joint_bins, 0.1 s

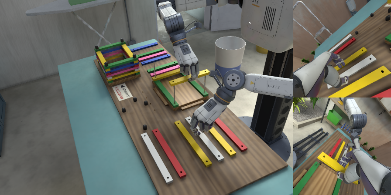R joints 80 34 -79 103 94 -62 -19, 492 -9 163, 1 0 -100, 9 100 0, 19, tips 15 30 124, 24 64 125, 6 63 125, -10 43 56, -22 42 51. L joints 70 51 -83 110 43 -65 61, 572 189 65, 0 0 -100, -99 10 0, 36, tips 15 -21 124, 24 -72 125, 6 -72 125, -10 -40 66, -21 -39 59. Torso joints 666. Base. Camera 999 694 756, -31 -72 -63, -88 46 -10

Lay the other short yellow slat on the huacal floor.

128 128 128 128 127 128 127 11 128 128 128 128 128 128 128 128 128 128 128 128 128 128 128 128 128 128 128 128 128 128 95 128 128 128 128 128 128 128 128 128 128 128 128 128 128 128 128 128 128 128
